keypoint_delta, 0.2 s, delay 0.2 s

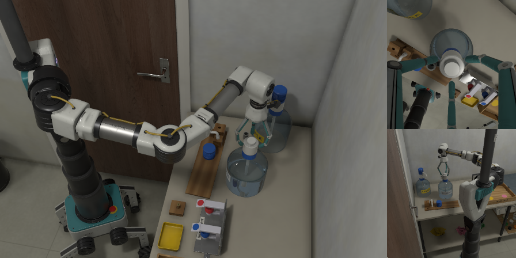R 217 1233 961, -1 100 -1, -16 -1 -99, 67, tips 0 -39 200, 34 20 200, -35 21 200. Base. Camera 1531, 0 77 64, 100 1 0

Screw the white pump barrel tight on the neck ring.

R497498500422500477587499526t500498500i502501500m499500500 B500500500
